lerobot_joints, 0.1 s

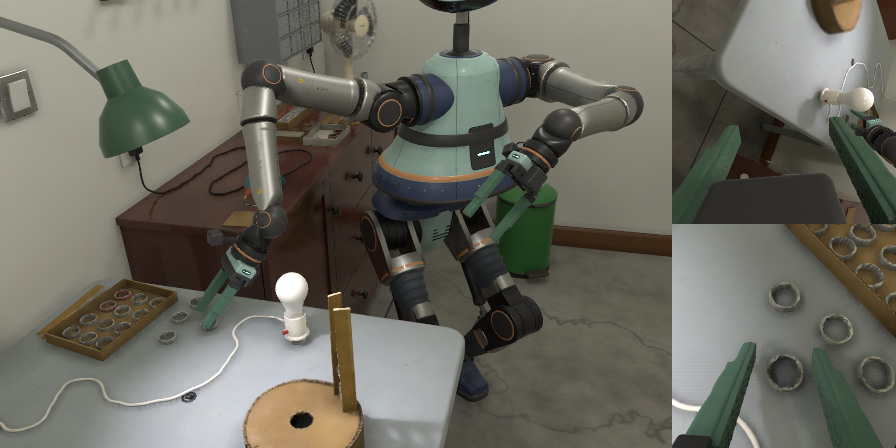R joints -2 114 -55 100 53 -45 -51, 206 -728 35, -6 -67 -74, -100 7 2, 47. L joints 88 -2 -83 73 -78 51 -115, 436 -235 198, -1 -74 -67, -8 -67 74, 76. Torso joints 222. Camera 1234 -905 719, -81 37 -45, 44 89 -6
{"right_j1.pos": -1.8, "right_j2.pos": 114.3, "right_j3.pos": -55.5, "right_j4.pos": 100.0, "right_j5.pos": 52.9, "right_j6.pos": -45.5, "right_j7.pos": -51.4, "right_grip.pos": 59, "left_j1.pos": 87.9, "left_j2.pos": -2.0, "left_j3.pos": -82.6, "left_j4.pos": 72.7, "left_j5.pos": -78.3, "left_j6.pos": 51.0, "left_j7.pos": -115.4, "left_grip.pos": 96, "t1.pos": 222.0}

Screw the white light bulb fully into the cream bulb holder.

{"right_j1.pos": 7.1, "right_j2.pos": 115.6, "right_j3.pos": -70.4, "right_j4.pos": 105.9, "right_j5.pos": 23.5, "right_j6.pos": -38.2, "right_j7.pos": -40.7, "right_grip.pos": 59, "left_j1.pos": 87.9, "left_j2.pos": -2.0, "left_j3.pos": -82.7, "left_j4.pos": 72.8, "left_j5.pos": -78.4, "left_j6.pos": 50.9, "left_j7.pos": -115.3, "left_grip.pos": 96, "t1.pos": 222.9}
